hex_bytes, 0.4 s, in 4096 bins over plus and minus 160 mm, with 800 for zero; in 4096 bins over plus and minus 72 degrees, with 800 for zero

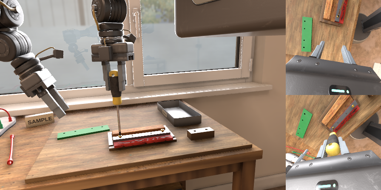R -85 107 584, 0 100 0, 92 0 -38, 33. L -237 163 560, 47 88 10, 20 0 -98, 56. Camera 1048, -1 23 97, 100 5 0

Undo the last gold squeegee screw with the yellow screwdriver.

80580980080680167AFD58008008008008008007E5
